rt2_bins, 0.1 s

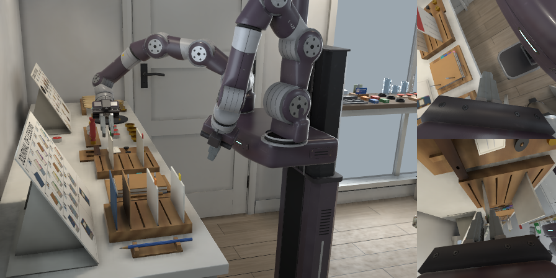R 506 -306 978, 1 71 -70, -100 1 -1, 17. L 242 96 1006, 3 -52 -85, -77 54 -35, 0. Base. Camera 645 1284 1426, -30 -91 -28, -95 30 3

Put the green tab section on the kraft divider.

0 128 128 128 128 128 128 255 128 128 128 128 128 128 254 128 128 128
